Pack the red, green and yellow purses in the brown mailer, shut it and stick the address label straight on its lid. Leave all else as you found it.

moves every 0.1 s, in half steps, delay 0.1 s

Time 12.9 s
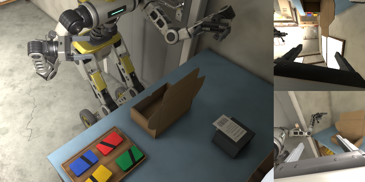C547 R459659465598507520520502402110e392717489 L579648469440507420576473441110e559689532

hold
B498500495
B491500483
B482500467
L496498500 B475501452
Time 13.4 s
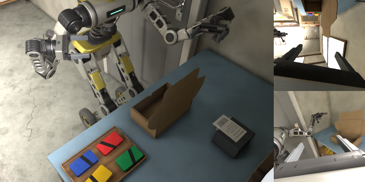C547 R454659467598507517517502401110e390717492 L575649467438507422574473438110e557689531

R497500501 B469502441
R497500501 L498500499 B466502435
B465502433
B466502435
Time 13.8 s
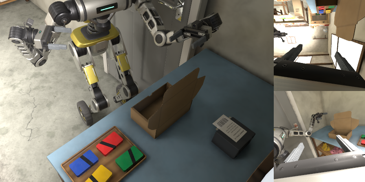C547 R429659481600507499499502400110e373717516 L548648459424507435561473426110e544689526

B470502442
B476501453
B483501466
R503500497 B491501482
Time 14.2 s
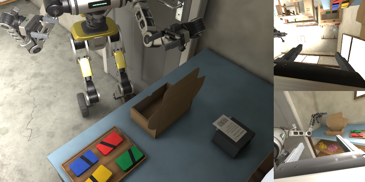C547 R410659498598507482482502402110e359717543 L524648457415507448548473417110e530689523

L504500500 B501500490
B512499481
L499502497 B522499463
B529499449
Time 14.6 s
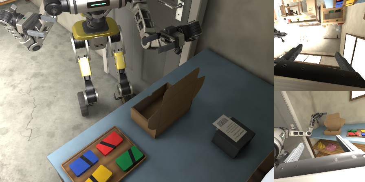C547 R407659499597507476476502403110e358717548 L518648451412507453543473414110e527689519

B531499444
B529499448
R499500502 B522499460
B511499479
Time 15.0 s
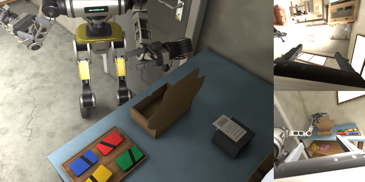C547 R398659493592507461461502408110e357717551 L500648428405507468529473408110e519689495

B503499499
L503498503 B503500515
R503500499 B508501529
L505502498 B513501542
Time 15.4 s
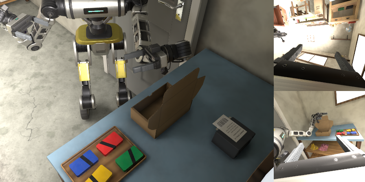C547 R399659491592507462462502408110e357717549 L501648427406507467530472409110e518689490

B516501553
R501500498 B519501562
B522501568
L502500501 B523501571
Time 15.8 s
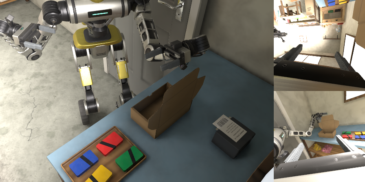C547 R414659475597507478478502402110e362717528 L525648429413507452545473415110e530689494

B523501572
B522501571
B520501566
B518501558
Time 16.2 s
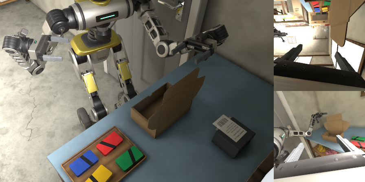C547 R436659458600507500500502400110e374717499 L555648439425507434562473427110e546689503

L498500499 B515501548
B511501536
B506501522
L496500498 B502500509
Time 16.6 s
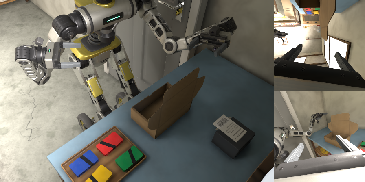C547 R451659451599507514514502401110e385717481 L571648447435507424572473436110e555689511

R497500501
hold
hold
hold
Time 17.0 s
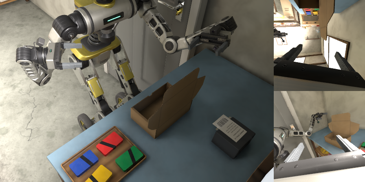C547 R451659451599507514514502401110e387717479 L572648448435507424572473436110e555689512

hold
R516526465504514515500 L508486521467498476491e519522531
R531552431509526528500 L512474541432498452482e528534550
R536560420509530533500 L506482540428500437500e524530548
R533562418509532533500 L492494527435500429492e512520532
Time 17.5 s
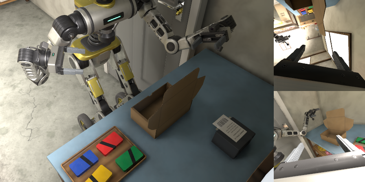C547 R455664444598517505504506400110e384714478 L573646452437499423565446447092e558693518

R531562417509534533500 L485506519441500423500
R531562417510534535500 L484512517442500419491
R530562419510534535500 L482518516445500418500
R530562419509532533500 L479524517447502417491e509520533
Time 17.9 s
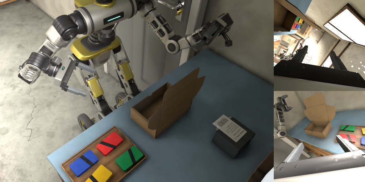C547 R462678426590542485478512403110e376705471 L571646457436500423519403484075e560697523

R529560421509532533500 L476528520450504416500e510522537
R527558425509532533500 L476532524454504418491
R520546437506526527500 L477530522465504432500
R515534452504520520500 L480528520476504447500
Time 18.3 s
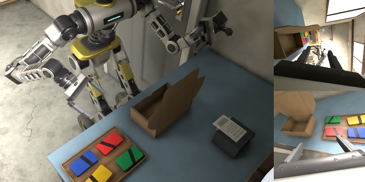C547 R469691409571564470454510412110e373689455 L565652462438510422458412522057e561702530

R514530460506518516500e511436452 L481528518481502454500e508516536
R512530459505518518497e524462456 L483530512486500454492e513514543
R511530457505518518500e545508459 L491534496495500452500
R512532455505518518500e562546464 L498538475504500447500
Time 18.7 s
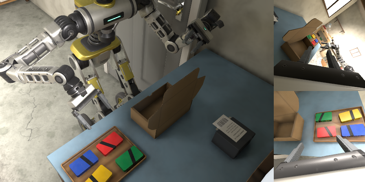C547 R472699399556575464441506420107e376677444 L561658465443521421429439535049e562706537

R515534456505518518500e574556468 L502538466509498445500
R514524469502514514500 L512538459514500436491
R507510485501506507500 L524536447518504420500
L528526453516504430500
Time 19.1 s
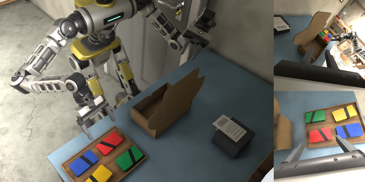C547 R474705391542582461431501428107e389686437 L562667458458548423409473532040e567700537

L514512478509502465500
hold
hold
L500500500
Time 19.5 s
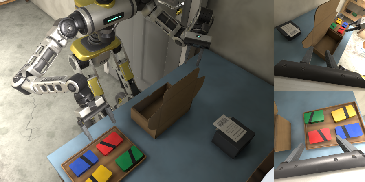C547 R475706390541582461431500428107e390686437 L565670452475565428406500533040e571693534

R508516493
R524546480
R531558475
R523546478
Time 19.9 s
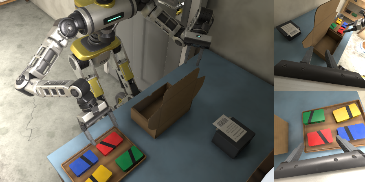C547 R478712387541583461431500428107e392689437 L565671452475565428406500533040e571693534

R516532483
R515528487
R511522490
hold
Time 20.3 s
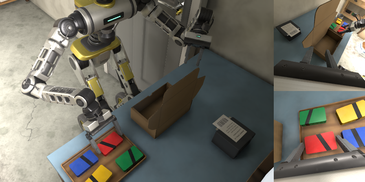C547 R482720384541583461431500428107e397693437 L565671452475565428406500533040e571693534

hold
R500500500500500500479
hold
hold
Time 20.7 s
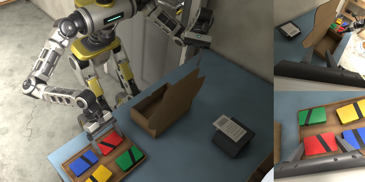C547 R482720383541582461431500428099e398694437 L565671452475564428406500533040e571693534

hold
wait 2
R503464503
R507430508500502500500
R524422524
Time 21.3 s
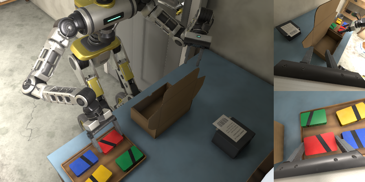C547 R482715384541582461430500428099e398693436 L565671452475565428406500533040e571693534

R545434542500502500500
R561446554500504500500
R571456561500504500500
R580468560500504500500
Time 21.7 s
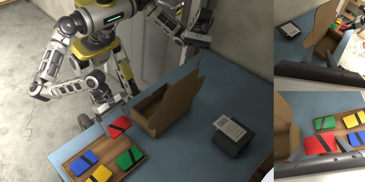C547 R493701393540582460429500430099e408691431 L565671452475565428406500533040e571693534

R587480555
R593490553e587492491
R595498552e581478490
R595500552e580470492
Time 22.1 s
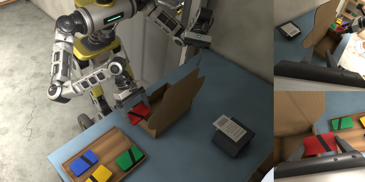C547 R512697406539583459428500431099e427691428 L565670452475565428406500533040e571693534

R593502551501502498500e579466496
R588508544e574476505
R578522537
R554552522
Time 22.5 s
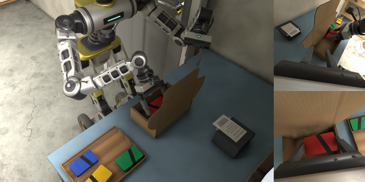C547 R532699416539583459427500432099e445684428 L565671452475565428406500533040e571693534

R529580504
R513584495
R508568493
R504546495
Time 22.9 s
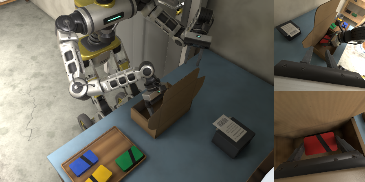C547 R539715417539583459427500432099e449690432 L565671452475565428406500533040e571693534

R502528496
R501514498
hold
hold
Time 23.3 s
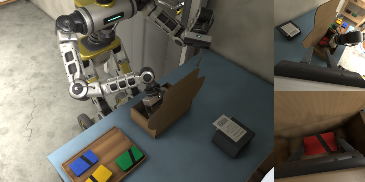C547 R539720416539582459427501432099e448692433 L565670452475564428406500533040e571693534

hold
R500500500500500500511
hold
hold
hold
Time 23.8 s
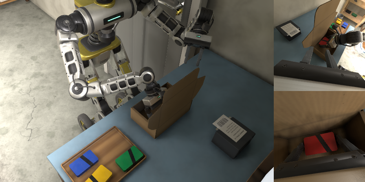C547 R539720416539582459427501432110e448692433 L565671452475564428406500533040e571693534

R493476506
R484432517
R474406519
R467408514e493450473
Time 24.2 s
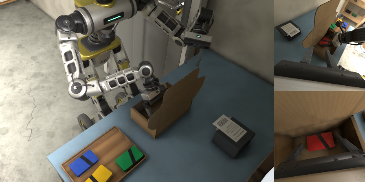C547 R537711419539582459427501432110e448690432 L565671452475564428406500533040e571693534

R456432491498502499500e474452471
R442462458
R431484434498500499500
R425496422496500498500
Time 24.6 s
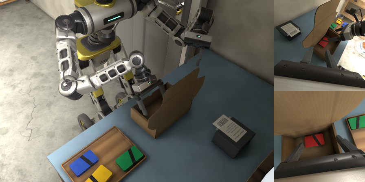C547 R526698414539581457426500432110e441682426 L565670452475564428406500533040e571693534

R424500420497502497500
R424500420497502497500
R427504419
R430512416496500498500
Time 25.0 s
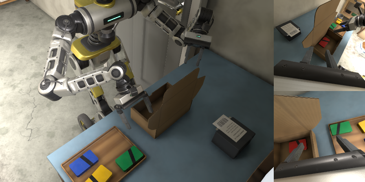C547 R509698396541579455426500433110e422681424 L565670452475564428406500533040e571693534

R436520414495502496500
R440532414495502496500
R455528434
R479514469
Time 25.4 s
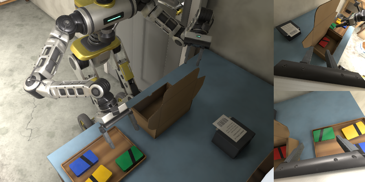C547 R495703378542577453425500433110e408680426 L565670452475564428406500533040e571693534

R496502494
hold
hold
hold
R516528483
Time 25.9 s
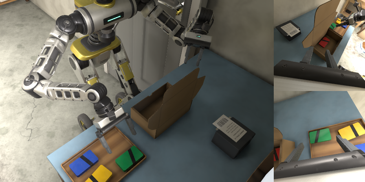C547 R494704376542577453425500433110e406680427 L565671452475565428406500533040e571693534

R530554467
R529554469500502500500
R521536479
R517528481
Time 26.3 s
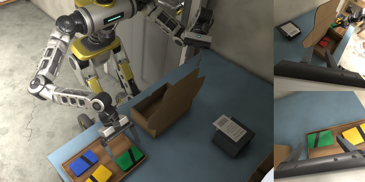C547 R499713370542577453425500434110e411683427 L565671452475565428406500533040e571693534

R514524484
R509514491
hold
hold
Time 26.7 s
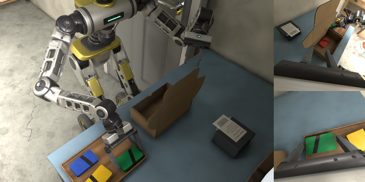C547 R502718367542577452425500434110e415685427 L565671452475565428406500533040e571693534

R500500500500500500476
hold
hold
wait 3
R500462504
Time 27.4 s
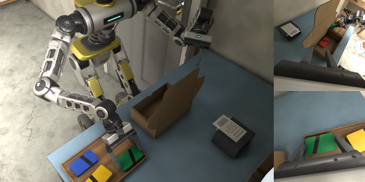C547 R502718367542577452425500434099e415685427 L565671452475564428406500533040e571693534

R503428512
R506424540500498500500
R511442568
R518454587
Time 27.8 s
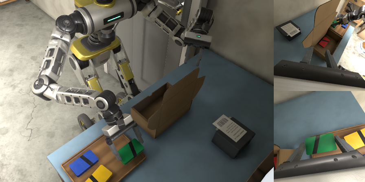C547 R502706371542577453425500434099e415681425 L565671452475564428406500533040e571693534

R530462595500498500500
R548476592
R564488586
R576496580
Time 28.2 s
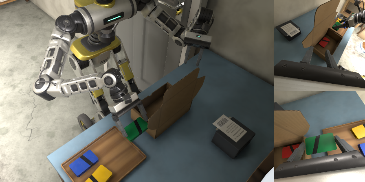C547 R509698391543577453426500433099e418681425 L565670452475564428406500533040e571693534

R581498578
R584498577500498500500
R581504574
R568524559
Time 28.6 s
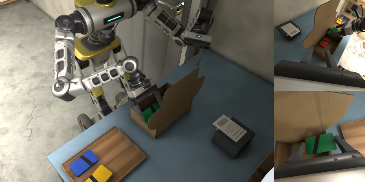C547 R526697408543577453426500432099e437683425 L565671452475565428406500533040e571693534

R551546538
R530562516
R515566500
R507550494
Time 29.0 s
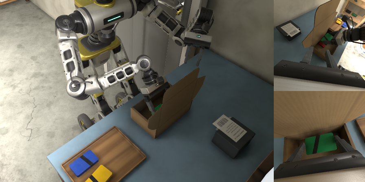C547 R538706417543577453426500432099e448687430 L565671452475565428406500533040e571693534

R502530495
R499514497
hold
hold
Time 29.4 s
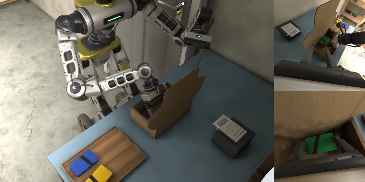C547 R539714416543577453426500432099e447690431 L565670452475564428406500533040e571693534

R500498500500500500511
hold
hold
hold
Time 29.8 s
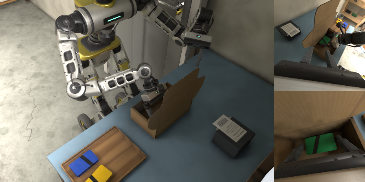C547 R539714416543577453426500432110e446690431 L565671452475564428406500533040e571693534

R499494502
R488460512
R475426522
R461426509500498500500
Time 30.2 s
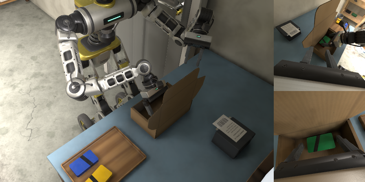C547 R537708418543577453427500432110e446689430 L565671452475565428406500533040e571693534

R452446485500496500500
R441472456502494501500
R432490436502494501500
R428500426500492500500
